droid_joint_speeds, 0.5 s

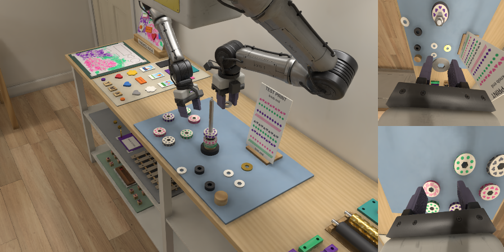R joints -37 40 -63 97 -14 -34 -24, -135 -180 884, -7 27 -96, 98 20 -1, 66. L joints -43 29 -72 126 -33 -87 -23, -114 72 1064, 0 0 -100, -99 11 0, 35. Torso joints 759. Camera 592 902 1737, -45 -68 -58, -83 55 0

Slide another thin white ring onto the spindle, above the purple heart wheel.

[-0.29, -0.03, 0.33, -0.20, -0.47, -0.10, 0.34, 0.30, 0.02, -0.36, -0.05, -0.17, -0.09, -0.14, -0.05, 0.66, 0.000]
